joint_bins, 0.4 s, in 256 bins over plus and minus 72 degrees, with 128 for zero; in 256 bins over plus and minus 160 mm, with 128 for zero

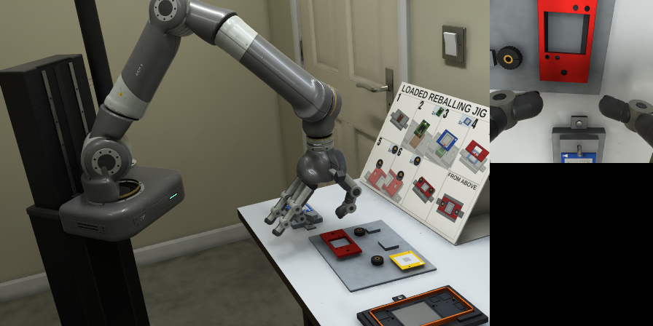R joints -42 31 -35 104 5 62 116, 576 129 55, -1 0 -100, -72 -70 1, 53, tips 0 -39 161, 30 124 157, 0 37 163, -30 124 157. Torso joints 660. Base. Camera 1036 -916 644, -50 79 -35, 86 49 -13

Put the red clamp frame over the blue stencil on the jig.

139 136 129 116 129 134 119 89 128 128 128 128 128 128 128 128 128 128 128 128 128 128 128 128
